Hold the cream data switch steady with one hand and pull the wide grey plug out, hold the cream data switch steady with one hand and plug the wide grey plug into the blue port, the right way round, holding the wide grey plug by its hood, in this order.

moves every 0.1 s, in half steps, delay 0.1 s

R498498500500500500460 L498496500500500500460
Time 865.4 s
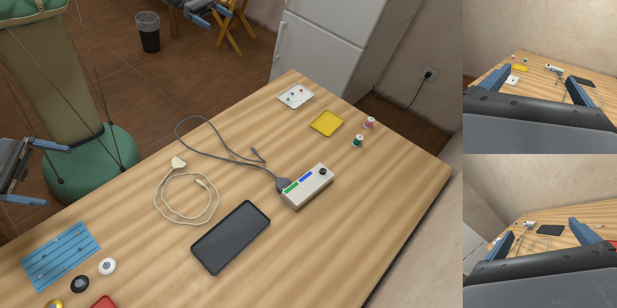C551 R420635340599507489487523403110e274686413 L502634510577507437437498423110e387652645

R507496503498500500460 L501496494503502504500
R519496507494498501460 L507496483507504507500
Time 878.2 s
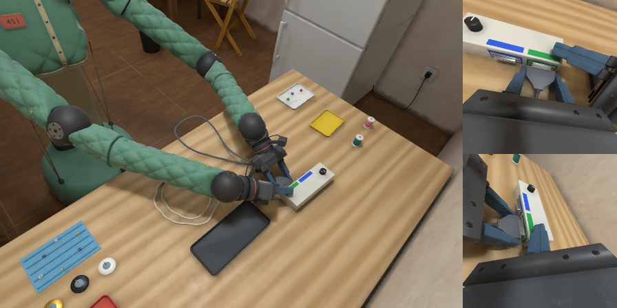C551 R562692372593533518537428441000e393666407 L559701382553560440425500434052e490695531

L493496509500508502500
R496544501 L495498507
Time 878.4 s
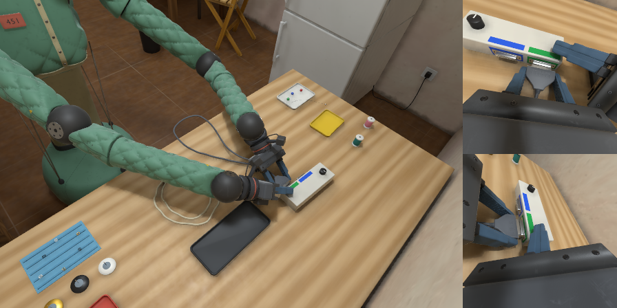C551 R562692372593533518537428441000e393665407 L558701383553561440425500434052e490695532

L494500503
hold
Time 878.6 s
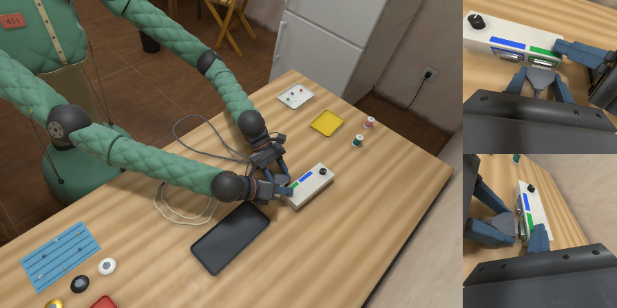C551 R562692372593533518537428441000e393665407 L557701384551561439424500436052e491695534

hold
hold
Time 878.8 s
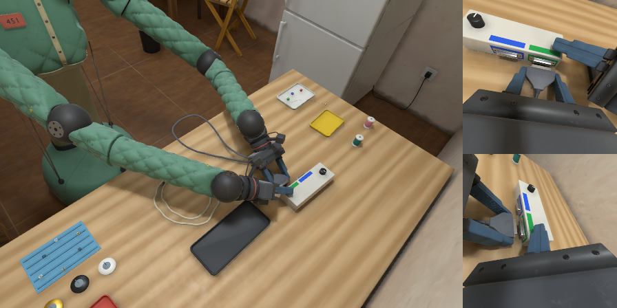C551 R562692372593533518537428441000e393665407 L557701384551561439424500436052e491695534

hold
Re518468509 L500498500
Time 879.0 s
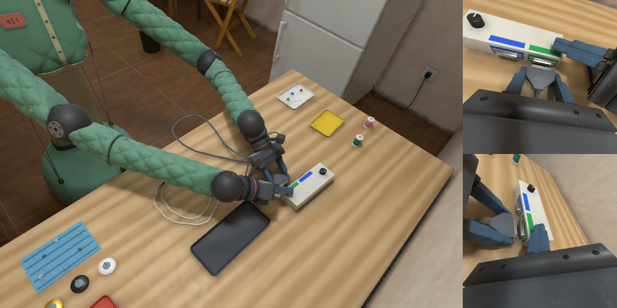C551 R562692372593533518537428441000e393665407 L557701384551561439424500436052e491695534

hold
Re517464505
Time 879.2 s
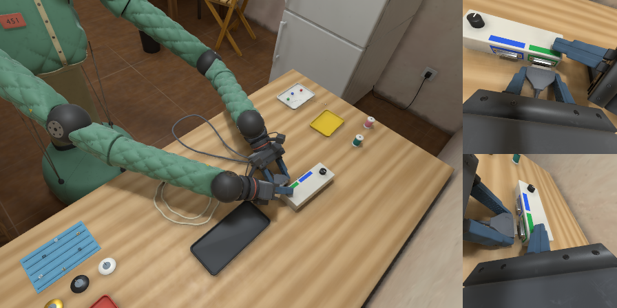C551 R562692372593533518537428441000e393665406 L557701384551561439424500436052e491695534

R496544499 L500500500
Re520460509
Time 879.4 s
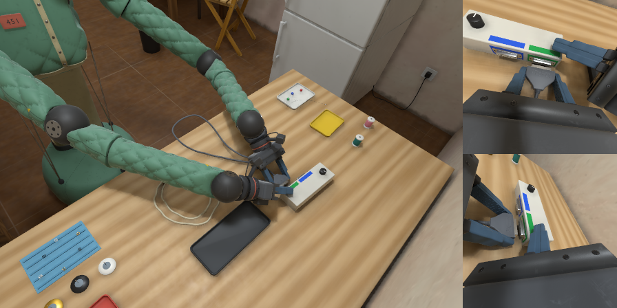C551 R562692372593533518537428441000e393664405 L557701384551561439424500436052e491695534

hold
Re521464515
